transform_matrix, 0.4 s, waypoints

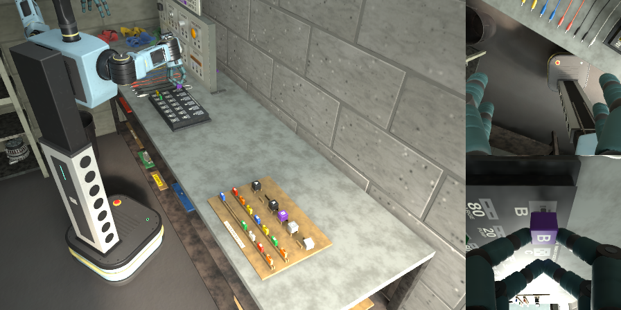R 521 -113 937, -20 -42 -88, 89 -45 2, 19, tips 19 -17 130, 19 18 130, -19 4 126, -19 -5 126. L 402 272 1261, 0 0 -100, 0 -100 0, 112, tips 19 66 131, 19 -66 131, -19 -66 131, -19 66 131. Base. Camera -778 -1250 1828, 66 41 -63, 53 -85 1
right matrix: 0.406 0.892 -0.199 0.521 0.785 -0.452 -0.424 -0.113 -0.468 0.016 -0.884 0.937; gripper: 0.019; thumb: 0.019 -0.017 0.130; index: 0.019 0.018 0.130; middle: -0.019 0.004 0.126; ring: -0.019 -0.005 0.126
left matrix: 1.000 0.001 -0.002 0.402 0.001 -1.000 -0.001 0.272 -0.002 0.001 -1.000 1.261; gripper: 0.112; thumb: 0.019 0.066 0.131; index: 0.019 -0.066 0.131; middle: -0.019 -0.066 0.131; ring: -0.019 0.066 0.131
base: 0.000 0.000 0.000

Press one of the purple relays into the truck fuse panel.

right matrix: 0.407 0.892 -0.197 0.520 0.785 -0.452 -0.423 -0.113 -0.467 0.017 -0.884 0.922; gripper: 0.004; thumb: 0.019 0.012 0.115; index: 0.019 -0.028 0.095; middle: -0.019 -0.026 0.102; ring: -0.019 0.025 0.102
left matrix: 1.000 0.001 -0.002 0.401 0.001 -1.000 0.000 0.272 -0.002 0.000 -1.000 1.261
